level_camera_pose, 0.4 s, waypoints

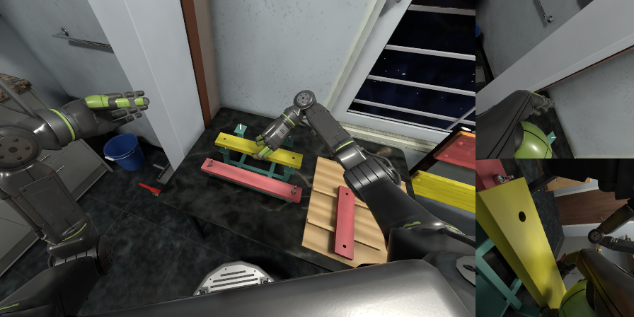R 80 507 442, -59 77 24, -36 1 -93, 49, tips 15 18 124, 24 82 126, 6 83 125, -10 42 56, -22 42 51. L -217 232 351, 87 11 49, 49 -40 -78, 96, tips 15 12 123, 21 -106 124, 4 -106 125, -13 -107 122, -28 -104 102. Base. Head -8 52. Camera 665, 0 79 61, 100 0 0
R520627360441577524464501407049t500500500i500500500m500500500r500500500l500500500 L446558338587511549549460422096t500500500i500500500m500500500r500500500l500500500 B500500500 E500500

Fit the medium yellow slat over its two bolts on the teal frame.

R520628360441578523463500407035t502541485i498475495m499480495
